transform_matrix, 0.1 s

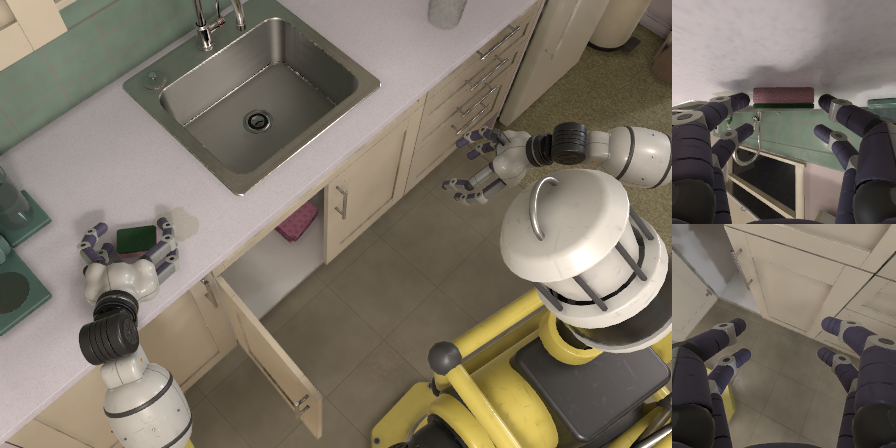R 641 -345 591, 54 41 -74, 61 -79 1, 125, tips 29 -75 235, 29 75 235, -29 75 235, -29 -75 234. L 818 547 790, 80 -38 -47, 44 90 1, 114, tips 29 70 235, 29 -70 235, -29 -69 234, -29 69 234. Camera 18 533 2141, 38 -27 -89, -54 -84 2
right matrix: 0.581 0.609 0.540 0.641 0.451 -0.793 0.409 -0.345 0.678 0.006 -0.735 0.591; gripper: 0.125; thumb: 0.029 -0.075 0.235; index: 0.029 0.075 0.235; middle: -0.029 0.075 0.235; ring: -0.029 -0.075 0.234
left matrix: -0.417 0.438 0.796 0.818 0.215 0.899 -0.382 0.547 -0.883 0.012 -0.469 0.790; gripper: 0.114; thumb: 0.029 0.070 0.235; index: 0.029 -0.070 0.235; middle: -0.029 -0.069 0.234; ring: -0.029 0.069 0.234

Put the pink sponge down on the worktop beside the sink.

right thumb: 0.029 -0.076 0.235; index: 0.029 0.075 0.234; middle: -0.029 0.075 0.234; ring: -0.029 -0.076 0.234
left matrix: -0.417 0.438 0.796 0.812 0.216 0.899 -0.382 0.549 -0.883 0.013 -0.469 0.806; gripper: 0.115
